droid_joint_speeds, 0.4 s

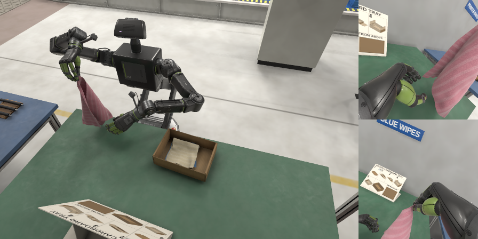R joints 129 31 -79 93 74 -76 70, 519 -52 389, 45 30 -84, 88 -1 47, 0, tips 14 41 126, 20 51 126, 3 47 125, -12 46 122, -27 49 110. L joints 74 50 -62 103 92 -41 56, 533 68 131, -9 -84 -54, -98 15 -8, 43, tips 15 -19 124, 21 -76 125, 4 -77 125, -12 -76 122, -28 -78 109. Torso joints 242. Base. Camera 1189 666 1014, -65 -22 -73, -30 95 -2

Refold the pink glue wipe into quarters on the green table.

[0.00, 0.00, 0.00, 0.00, 0.00, 0.00, 0.00, 1.00, 0.000, 0.000, 0.000, 0.000, 0.000, 0.000, 0.000, 0.000, 0.000, 0.000, 0.000, 0.000, 0.000, 0.000, 0.000, -0.08, -0.36, 0.21, -0.74, 0.78, -0.35, -0.92, 0.56, 0.000, 0.003, 0.000, 0.000, 0.003, 0.001, 0.000, 0.002, 0.000, 0.000, 0.000, 0.000, 0.000, 0.000, 0.000, 0.000, 0.000, 0.000, 0.000]
